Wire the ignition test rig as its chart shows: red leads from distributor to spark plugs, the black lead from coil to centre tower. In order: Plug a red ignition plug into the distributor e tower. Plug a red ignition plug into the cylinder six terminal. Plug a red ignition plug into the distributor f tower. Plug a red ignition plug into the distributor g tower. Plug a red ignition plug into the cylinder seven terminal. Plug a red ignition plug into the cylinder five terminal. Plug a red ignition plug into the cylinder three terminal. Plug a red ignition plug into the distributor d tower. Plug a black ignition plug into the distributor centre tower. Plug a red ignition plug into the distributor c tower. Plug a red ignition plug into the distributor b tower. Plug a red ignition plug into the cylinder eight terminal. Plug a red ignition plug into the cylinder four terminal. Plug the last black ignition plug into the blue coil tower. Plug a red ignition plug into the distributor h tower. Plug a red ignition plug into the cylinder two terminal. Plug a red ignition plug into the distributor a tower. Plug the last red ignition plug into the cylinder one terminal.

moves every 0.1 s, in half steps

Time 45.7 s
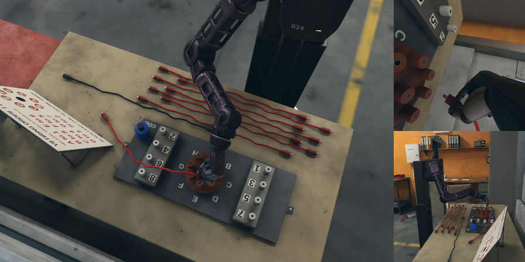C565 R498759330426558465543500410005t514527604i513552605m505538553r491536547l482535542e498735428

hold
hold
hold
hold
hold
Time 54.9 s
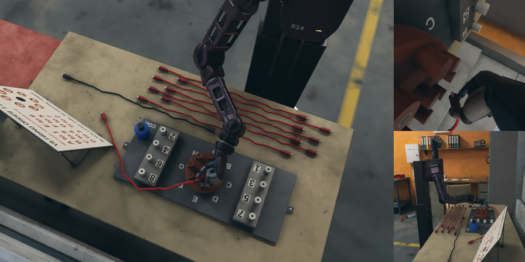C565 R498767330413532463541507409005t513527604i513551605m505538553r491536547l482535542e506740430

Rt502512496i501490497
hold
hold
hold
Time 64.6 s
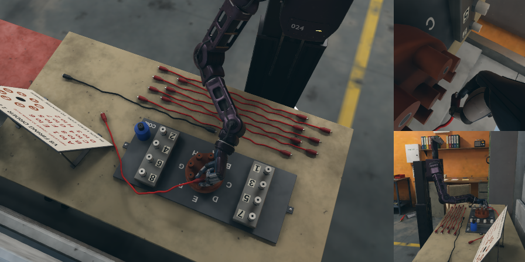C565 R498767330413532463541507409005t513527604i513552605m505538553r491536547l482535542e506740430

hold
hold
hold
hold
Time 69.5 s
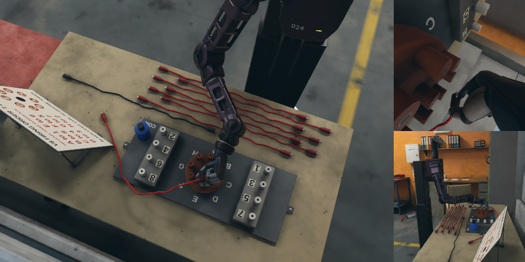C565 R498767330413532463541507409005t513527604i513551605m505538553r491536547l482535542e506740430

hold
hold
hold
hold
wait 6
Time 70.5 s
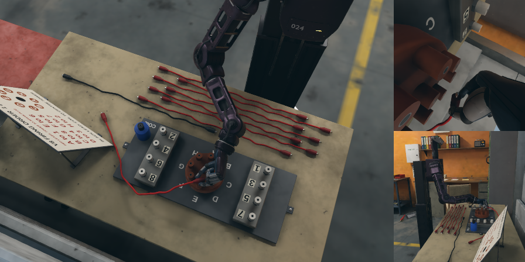C565 R498767330413532463541507409005t513527604i513551605m505538553r491536547l482535542e506740430

hold
hold
hold
hold
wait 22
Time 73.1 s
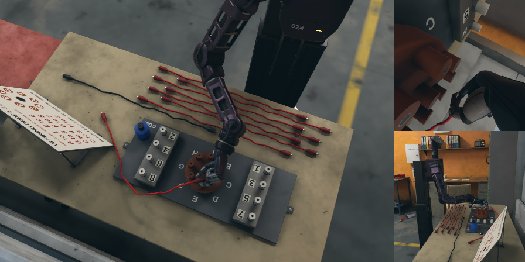C565 R498767330413532463541507409005t513527604i513551605m505538553r491536547l482535542e506740430

hold
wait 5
Rt500512496i502489496
hold
hold
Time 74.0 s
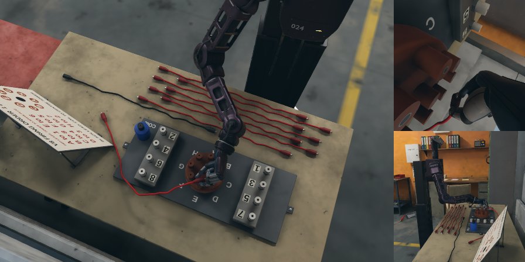C565 R498767330413532463541507409005t513527604i513551605m505538553r491536547l482535542e506740430

hold
hold
hold
hold
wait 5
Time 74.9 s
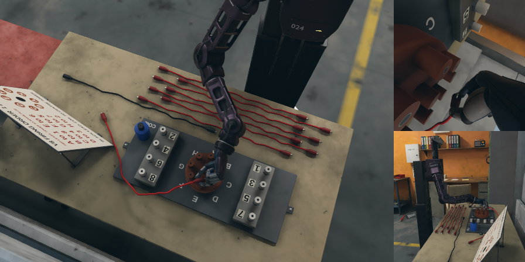C565 R498767330413532463541507409005t512527604i513551605m505538553r491536547l482535542e506740430

hold
Rt502512496
hold
hold
hold
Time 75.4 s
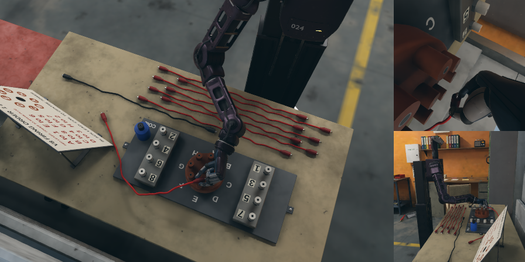C565 R498767330413532463541507409005t513527604i513551605m505538553r491536547l482535542e506740430

hold
hold
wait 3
Rt502513496i501490497
hold
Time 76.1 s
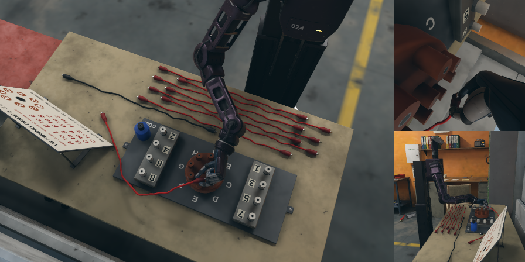C565 R498767330413532463541507409005t513527604i513551605m505538553r491536547l482535542e506740430

hold
hold
hold
hold
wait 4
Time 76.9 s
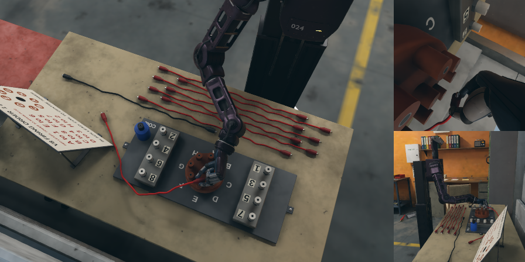C565 R498767330413532463541507409005t513527604i513552605m505538553r491536547l482535542e506740430

hold
hold
hold
hold
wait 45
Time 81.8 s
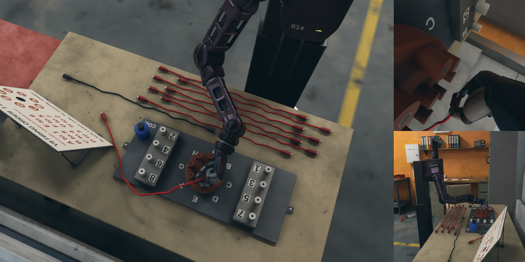C565 R498767330413532463541507409005t513527604i513552605m505538553r491536547l482535542e506740430

hold
hold
hold
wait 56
R498478497
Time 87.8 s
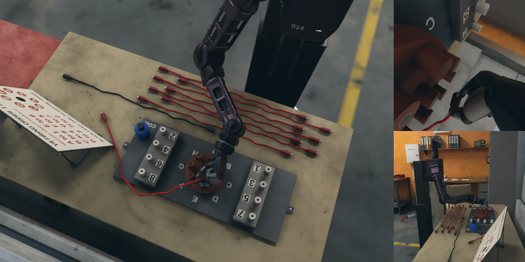C565 R498767330413532463541507409005t513527604i513552605m505538553r491536547l482535542e506740430

R493456490
R486430486
R481414486
R479396490499502496500t501511496i502488496e455466480
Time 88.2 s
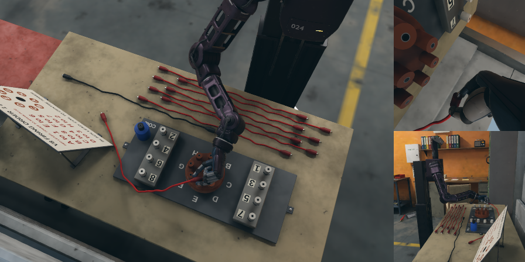C565 R495755328413532463541507409005t513527604i513552605m505538553r491536547l482535542e501737427

R479388497499504488500
R479384512501508476500t500513496i502486495
R481392525501510466500t500509497i501492497
R488410537501512458500t498496503i499503503m500499510r500498509l501498508
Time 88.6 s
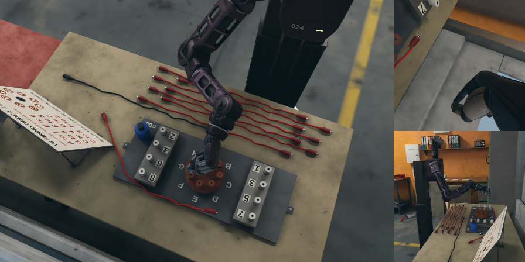C565 R490733329417545467538502407000t514535602i514544603m505538553r491536547l482535542e493730424

R495436542502514456500t499497503
R501458538500512457500t499499502i500500502l500499506e455458504
R501474533499512460500t500504501i501496500e411408514
R498486526502510470500t500505499i501494498e421412515
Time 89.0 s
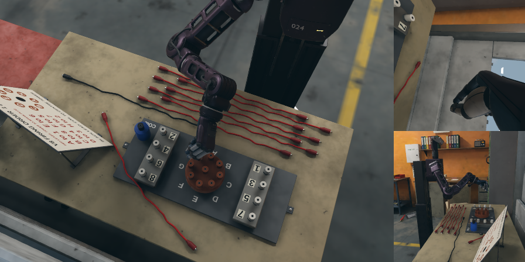C565 R490724337432568473530492405000t512533605i514545606m505537562r492534556l482533550e482720424

Rt502516494i503483493m500500498r500500498l500500498e463456510
R502500503t502520491i503480491m500500497l501500498
Rt501510496i502490496r500500497l501500498
Rt501504498i501496498m500500497l501500498
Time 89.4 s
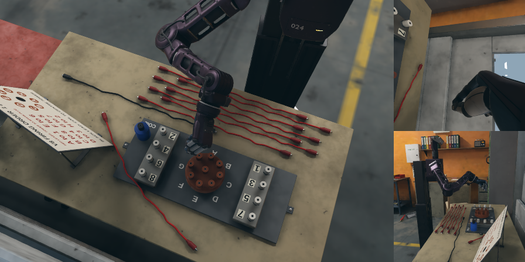C565 R490723339436572475527491404000t511536604i515542605m505537560r492534554l482533548e478714425

Rr500500498l500500498
R502500499t502504499i501496499m500500498
R498502482497504492500t501500499i500500501m500499500
R495506460496510483500t501491500i499509501m500500503r500500502l500500501
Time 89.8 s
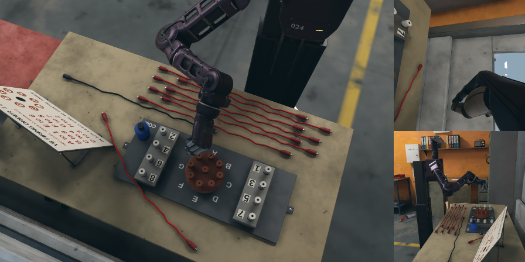C565 R489724338437574476526490404000t512535604i515544606m505536558r492534552l482533546e478715424

R491508446494516473500t500484500i498516500m500500505l500500503
R487506441493520464500
R488504446491524458500t500491500r500500502
R489502452490526456500l500500501
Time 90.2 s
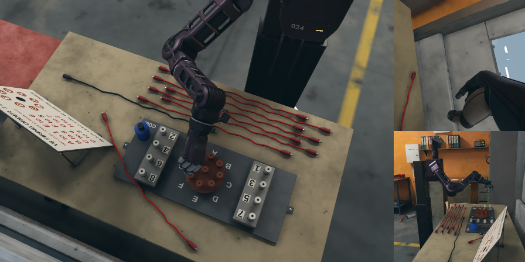C565 R487726327453586480509482402015t512520604i513559606m506536562r492534554l482533549e484717416

R490502456489526455500
R491500461489526455500e514498471
R491500465489528455500t500501500i499499499e506490477
R489500466489528455500e508492476
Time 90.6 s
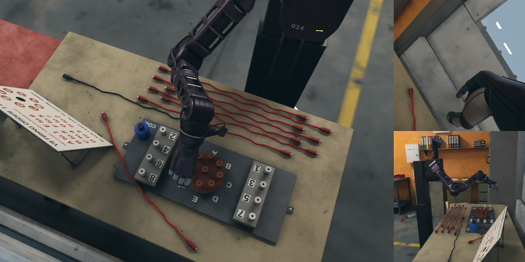C565 R486727318479596481484477404017t512518604i513559606m506536562r492534555l482533550e487717409

R488500467490528456500
R489500466489526455500
R491500465489526455500
R491500465489528455500
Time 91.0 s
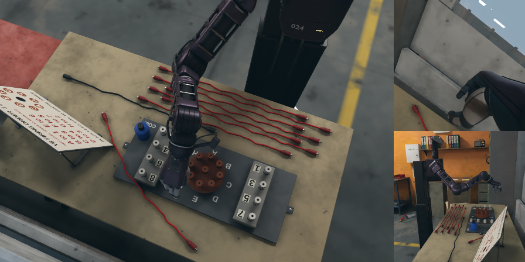C565 R484727311507597476459481411015t512519604i512559605m506536562r492534555l482533550e491717404

R489500462490528456500
R488500457492526455500
R489498452491524458500
R489498452491522465500
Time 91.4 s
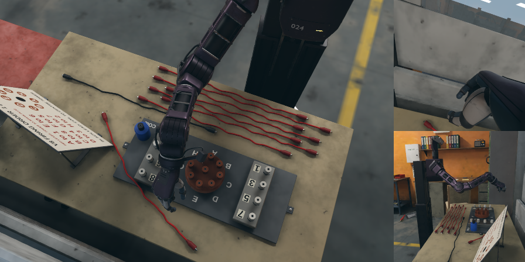C565 R483727301532589467439493421015t512519604i512559605m506536562r492534555l482533550e496715396

R491498453492518474500
R491496458494514480500
R496496472497508488500
hold
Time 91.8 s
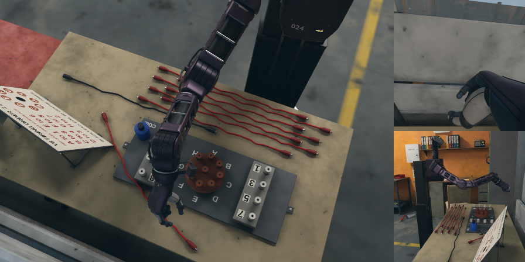C565 R481727293542582461431500427015t512519604i512559605m506536562r492534555l482533550e499709389

hold
hold
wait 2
R504498502
hold
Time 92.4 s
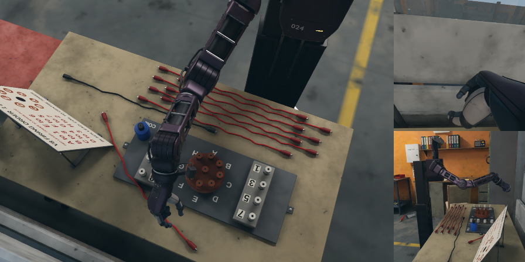C565 R481727292542582460431500428015t512519604i512559605m506536562r492534555l482533550e499709389

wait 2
R504500502
R504506502e498508501
R504516502e498518501
R501528502e498530501
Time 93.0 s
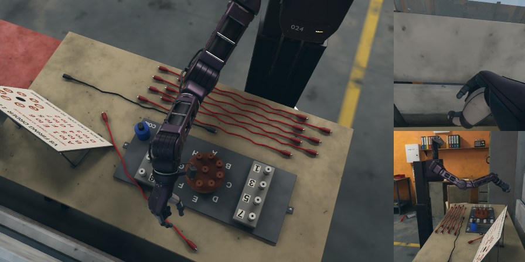C565 R481728293542582460431500428015t512519604i512559605m506536562r492534555l482533550e499711389

R501538502e500540500
R501548502e500546500
R504556502e501550502
R504552502e501548502
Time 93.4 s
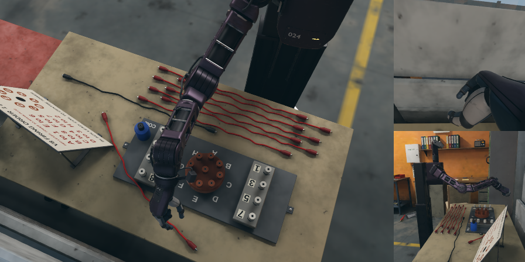C565 R481738293542582460431500428015t512519604i512559605m506536562r492534555l482533550e499720389

R503544501e500544500
R503540501e499542498
R503542501e500544500
R501544502e500546500
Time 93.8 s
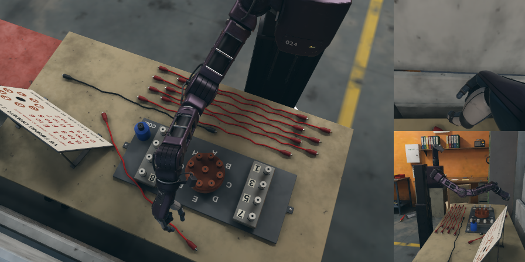C565 R481746292542582460431500428015t512519604i512559605m506536562r492534555l482533550e499729389

R501544502e500546500
R504540502e500544500
R504538502e500542500
R503540501e500542500
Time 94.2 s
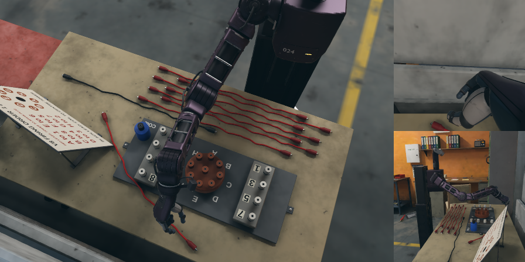C565 R481757293542582460431500428015t512519604i512559605m506536562r492534555l482533550e499738389

R503542501e500544500
R503544501e498546501
R501546502e498546501
R501544502e498546501
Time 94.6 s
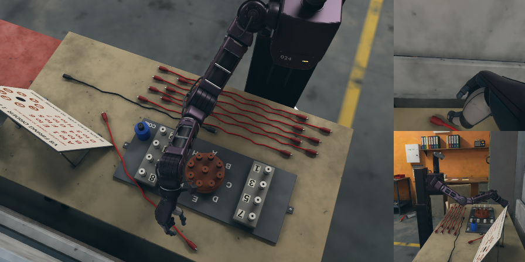C565 R481766292542582460431500428015t512519604i512559605m506536562r492534555l482533550e499748389

R502544503e500548500
R504542502e500546500
R503544501e500544500
R503542501e500544500
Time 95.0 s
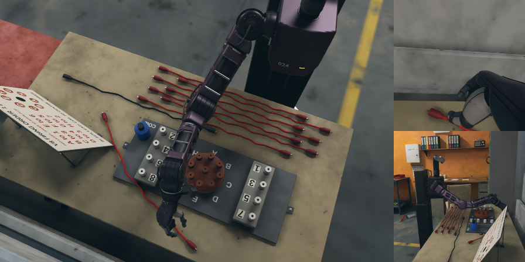C565 R481775293542582460431500428015t512519604i512559605m506536562r492534555l482533550e499757389

R501536502e499542498
R501526502e499538498
R501514502e499524498
Re501510502
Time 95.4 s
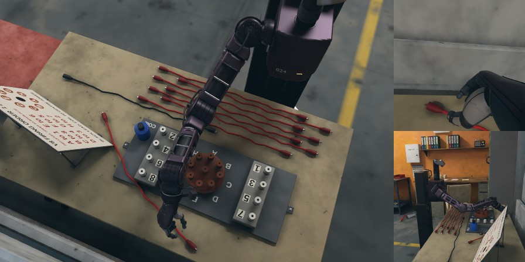C565 R481781293542582460431500428015t512519604i512559605m506536562r492534555l482533550e499764389

R503500501
hold
hold
hold
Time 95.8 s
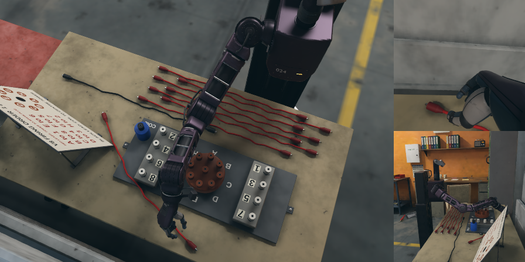C565 R481781292542582460431500428015t512519604i512559605m506536562r492534555l482533550e499764389

Re493498504
Re479492512
Re465482516
Re462478518
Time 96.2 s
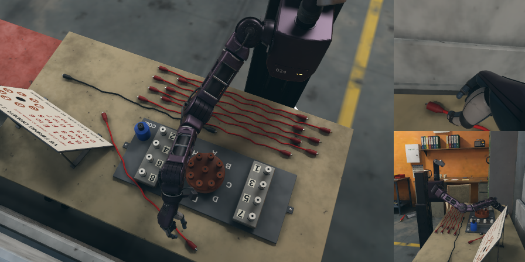C565 R481782292542582460431500428015t512519604i512559605m506536562r492534555l482533550e496763391

Re463474517
Re465470516
Re467466512
Re472466512
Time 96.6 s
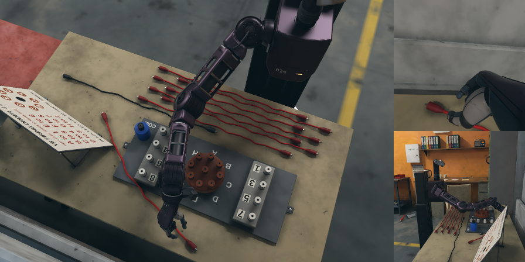C565 R481782292541582460431500428015t512519604i512559605m506536562r492534555l482533550e489757393

Re473466511
Re477466506
hold
hold
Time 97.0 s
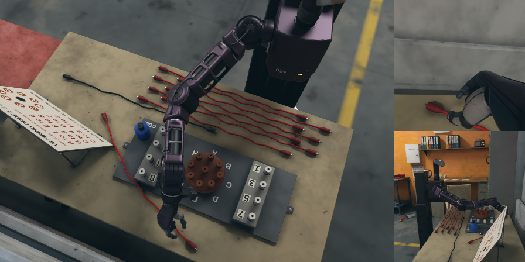C565 R481781292542582460431500428015t512519604i512559605m506536562r492534555l482533550e484751395

hold
R515506490
R527514479
R535526469
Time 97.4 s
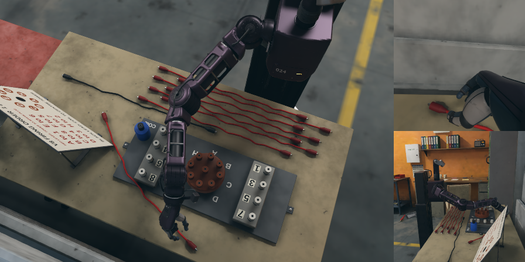C565 R483783290542582460431500428015t512519604i512559605m506536562r492534555l482533550e486751393

R535532469
R529536476498500501500
R522532483
R513526491
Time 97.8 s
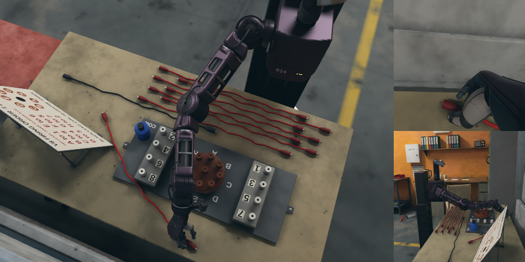C565 R489790285542582460431500427015t512519604i512559605m506536562r492534555l482533550e493753387

R507518496500500500500
R504510499
hold
hold
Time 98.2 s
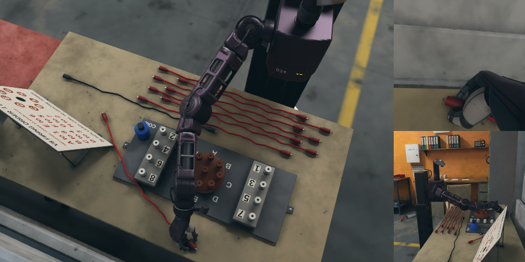C565 R490793284542582460431500427015t512519604i512559605m506536562r492534555l482533550e495754386

hold
Rt500504500i500496500
hold
Ri500496500
Rt500503500i500496500
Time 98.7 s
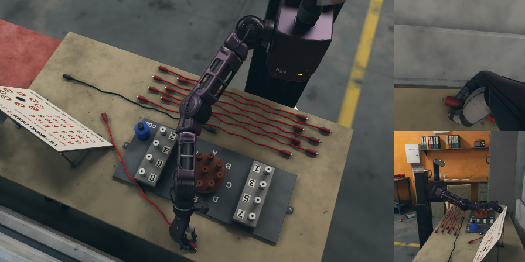C565 R490793284542582460431500427011t512523604i512556605m506536562r492534555l482533550e495754386

Rt500503500i500496500
Rt500503500i500496500
Rt500503500i500496500
Rt501504499i501495499
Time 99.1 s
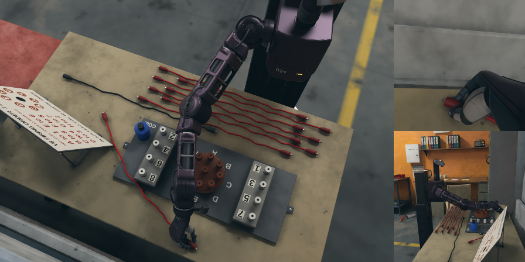C565 R490793284542582460431500427006t513525604i513552606m506536562r492534555l482533550e495754386

Rt501514496i502486495m500500498r500500498l501500498
R503498501t502523491i504478489m500500497
Rt503524489i505477488r500500497
Rt503526489i504476488m500500497l500500498
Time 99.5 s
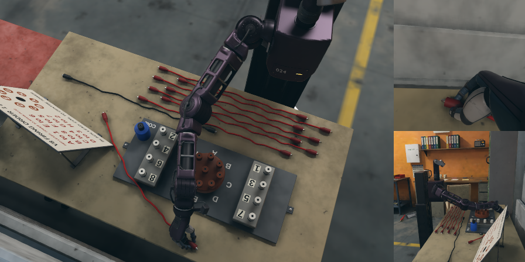C565 R490793284542582460431500427004t512527604i513550605m506537560r492534553l482533548e495754386

R501494502i504476489r500500498
R501486502m500500497r500500498l500500498
R503470505498494504500r500500498l501501498e483486507
R504450509494484513500
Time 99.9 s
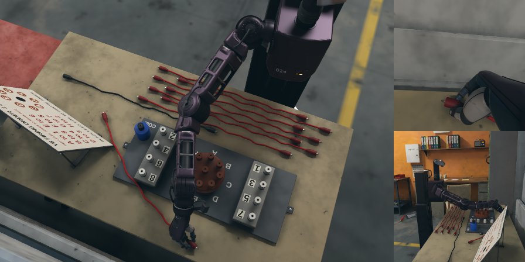C565 R490789285541582461433498426004t512527604i513550605m506537557r492534550l483534545e493753387

R503436519491474526500t504525489i505476488m500500497r500500498l500501498
R503432529487462535500
R506440537485456542500
R507450539484454544500m500501498r500501499l500501499
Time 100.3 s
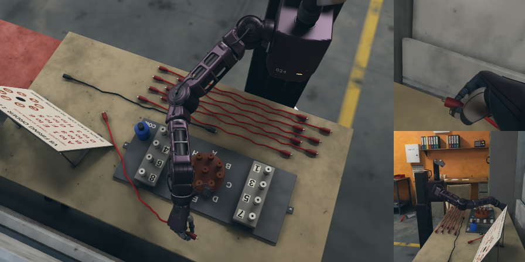C565 R490777290530587461458476413004t512527604i513550605m506537554r492534549l482534544e485750394

R507462536485456542500
R508470533485458539500
R509474532485458539500
R509476532485460539500r499501499
